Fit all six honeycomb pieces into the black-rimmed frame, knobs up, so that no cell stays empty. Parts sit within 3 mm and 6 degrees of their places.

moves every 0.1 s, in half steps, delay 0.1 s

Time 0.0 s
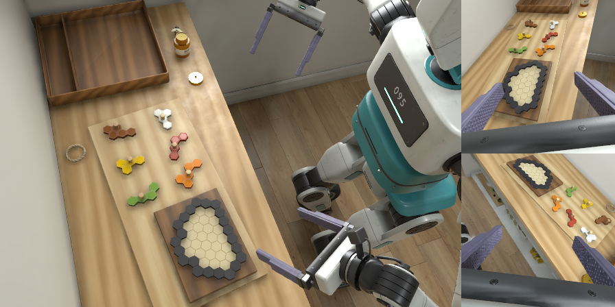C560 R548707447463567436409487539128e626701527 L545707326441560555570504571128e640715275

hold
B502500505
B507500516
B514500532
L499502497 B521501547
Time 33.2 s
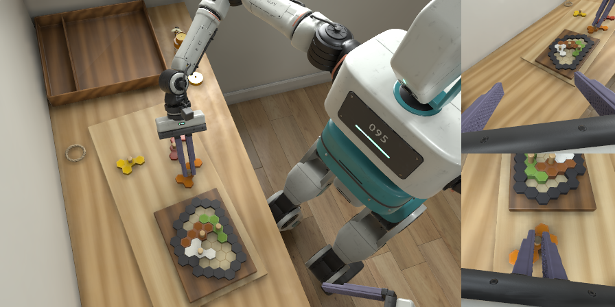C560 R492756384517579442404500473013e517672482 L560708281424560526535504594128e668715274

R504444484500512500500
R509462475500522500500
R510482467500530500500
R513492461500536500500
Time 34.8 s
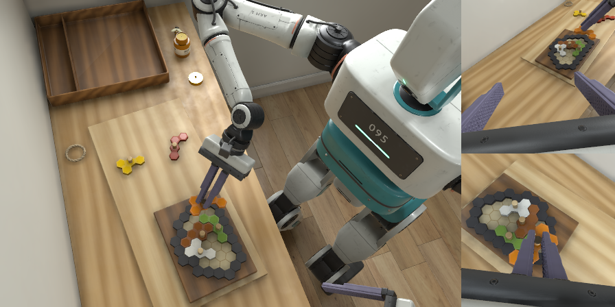C560 R503741354463579452421500562012e501668454 L560707281424560526535504594128e668715273

R513502461499538502500e481506385
R515502462500538500500e491506384
R516502461500538500500e500508387
R516504461500538500500
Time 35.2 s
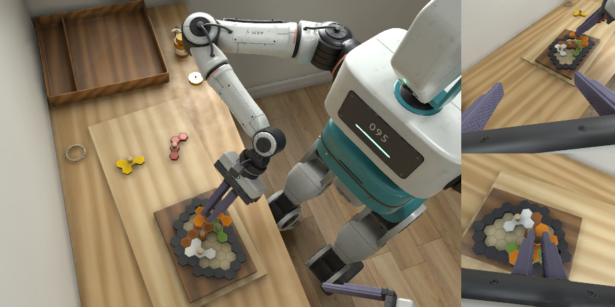C560 R506742345450579464442500582012e497670429 L560707281424560526535504594128e668715274

R515504462500536500500
R515506465500534500500
R514506467497532501500
R511506472497526501500
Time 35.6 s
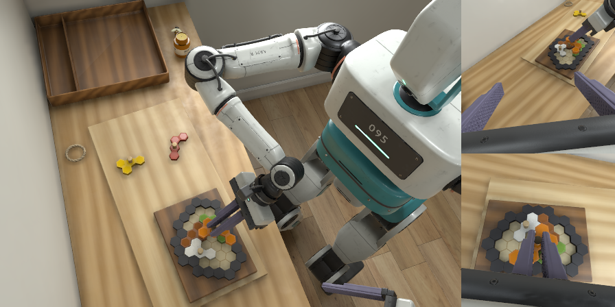C560 R509743337442579480467500594012e500674407 L560707281424560526535504594128e668715273

R508506482500518500500
R503504490
hold
hold
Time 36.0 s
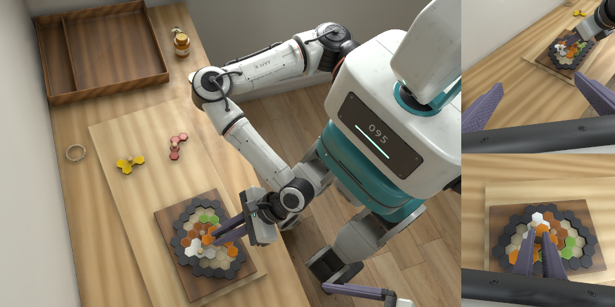C560 R511744333440579488481501598012e504677398 L560707281424560526535504594128e668715273

R500500500500500500500
R500502500
R500516500
R499530502
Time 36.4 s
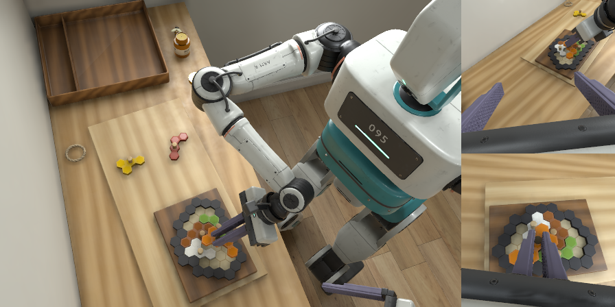C560 R511745333440579488481501598012e504677398 L560707281424560526535504594128e668715273

R500534500
R500532500
R500526500
R500518500
